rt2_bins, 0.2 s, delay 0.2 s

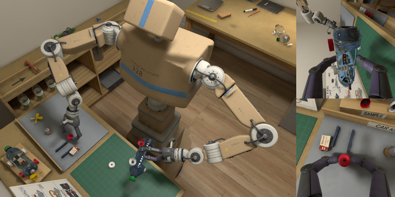R 486 -238 32, 50 5 -86, 10 -100 0, 26, tips 0 -24 130, 0 19 130. L 380 160 132, 40 -88 -27, -11 25 -96, 45, tips 0 33 146, 0 -28 146. Base. Camera 710 410 1087, -50 -34 -79, -56 83 0

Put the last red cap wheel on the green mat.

0 112 165 138 128 130 150 232 128 129 127 128 128 127 128 129 128 128 128 128 194 128 128 128 128 128 128 128 128 128
